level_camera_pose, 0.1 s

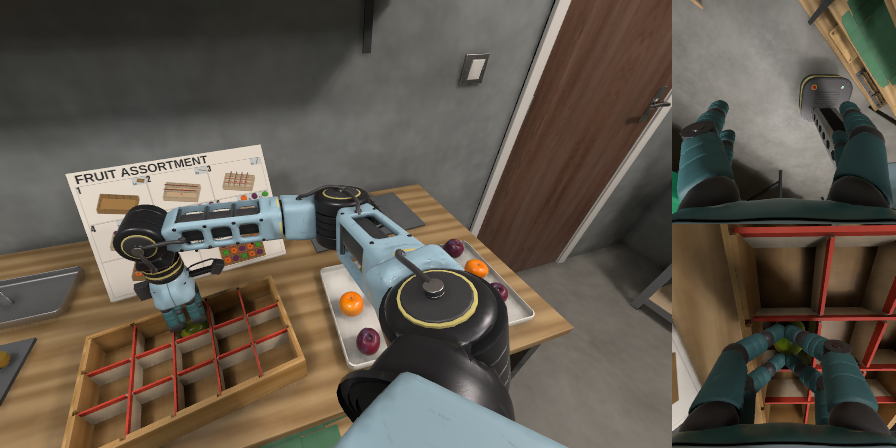R -290 497 334, 0 100 0, 44 0 -90, 0, tips 19 -6 131, 19 7 130, -19 7 131, -19 -5 131. L -416 260 -302, 0 100 0, 46 0 89, 112, tips 19 66 131, 19 -66 131, -19 -66 131, -19 66 131. Base. Head -62 38. Camera 557, 0 61 79, 100 0 0
R428624334500600500544500410000t500500500i500500500m500500500r500500500 L396565174500600500546500589112t500500500i500500500m500500500r500500500 B500500500 E500500

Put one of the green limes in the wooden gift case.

Rt500497499i500502500m500501499r500499499 L396565175 E501500
